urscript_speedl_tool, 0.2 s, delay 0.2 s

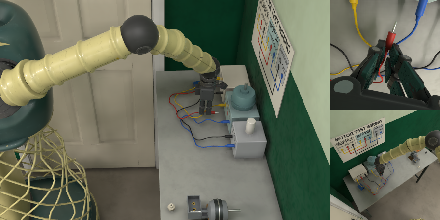R 176 1246 1318, 0 100 0, -10 0 -100, 11. Camera 1323, 0 69 73, 100 0 0

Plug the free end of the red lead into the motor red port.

speedl(in_tool([0.032, -0.002, 0.024, -0.04, 0.01, -0.03]), a=5)
rq_move(255)
